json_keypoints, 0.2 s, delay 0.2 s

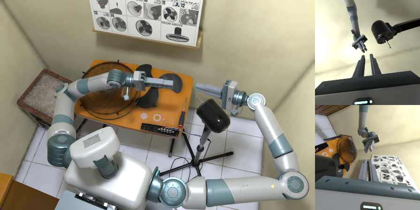R 546 -197 1129, 11 97 -24, 36 18 91, 7. L 528 -70 1110, 22 -98 0, 13 3 -99, 19. Base. Camera -101 -276 2259, 40 18 -90, 35 -94 -3
{"right": {"points": [533.1, -313.2, 1157.4, 541.4, -199.7, 1116.9, 551.1, -194.8, 1141.3]}, "left": {"points": [501.1, 47.1, 1110.7, 530.1, -69.3, 1091.0, 525.0, -70.6, 1130.0]}, "base": [0.0, 0.0, 0.000]}

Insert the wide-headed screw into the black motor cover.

{"right": {"points": [521.2, -443.8, 1131.3, 546.1, -329.9, 1100.4, 562.0, -331.0, 1118.9]}, "left": {"points": [503.8, 1.7, 1135.4, 539.6, -99.3, 1077.6, 513.8, -116.2, 1106.6]}}
